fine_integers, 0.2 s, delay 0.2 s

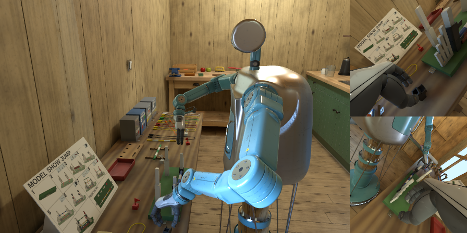R 370 -259 164, 0 0 -100, -4 100 0, 33, tips 15 23 124, 21 70 125, 4 71 125. L 356 289 74, 0 0 -100, -98 19 0, 33, tips 16 -23 124, 21 -70 125, 4 -71 125. Base. Camera 208 1074 725, 14 -94 -30, -99 -14 -1
37002,-25946,16365,-581,31397,-40,3280,1487,2266,12421,2101,7035,12542,404,7057,12531,35559,28850,7385,20030,-24202,-61,3263,1552,-2304,12407,2090,-7040,12548,424,-7094,12538,0,0,0

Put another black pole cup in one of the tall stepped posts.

37009,-25930,16382,-587,31397,-39,3277,1497,2278,12422,2098,7042,12540,407,7064,12528,35612,28766,4357,20149,-24052,-57,3189,1544,-2310,12422,2091,-6985,12567,422,-7028,12539,3,-6,0
